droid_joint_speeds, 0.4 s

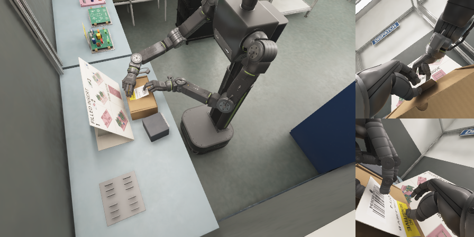R joints 39 10 -31 56 95 -41 -75, 648 -1 964, 32 52 -79, 41 67 61, 30, tips 13 20 104, 20 62 105, 5 62 106, -8 34 55, -18 32 50. L joints 15 11 -53 88 -82 -46 104, 555 -8 967, 85 -14 -51, -52 -5 -85, 10, tips 12 -27 104, 19 -48 105, 6 -50 105, -8 -36 48, -18 -34 44. Torso joints 840. Base. Camera 680 694 1839, -23 -45 -86, -94 35 7

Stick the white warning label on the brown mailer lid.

[0.00, 0.01, 0.00, 0.01, 0.00, 0.00, 0.01, 0.45, 0.001, -0.007, 0.000, 0.000, 0.000, 0.000, 0.000, 0.000, 0.000, 0.000, 0.000, 0.000, 0.000, 0.000, 0.000, -0.05, 0.02, -0.01, 0.09, 0.00, -0.02, -0.05, 0.70, 0.001, 0.008, 0.000, 0.000, 0.000, 0.000, 0.000, 0.000, 0.000, 0.000, 0.001, 0.007, 0.000, 0.003, 0.006, 0.000, 0.000, 0.000, 0.000]
